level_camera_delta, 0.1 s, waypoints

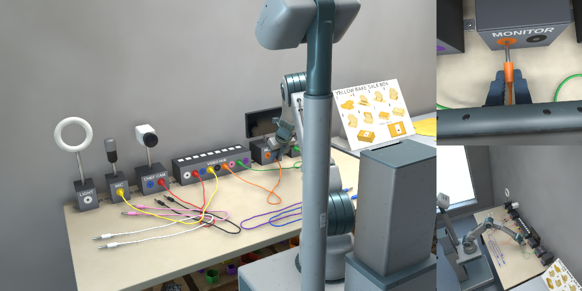R 203 650 1543, -22 86 46, 91 0 42, 12. Base. Camera 703, -2 35 94, 100 6 0

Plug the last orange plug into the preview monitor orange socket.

R496500506499501499488 B500500500
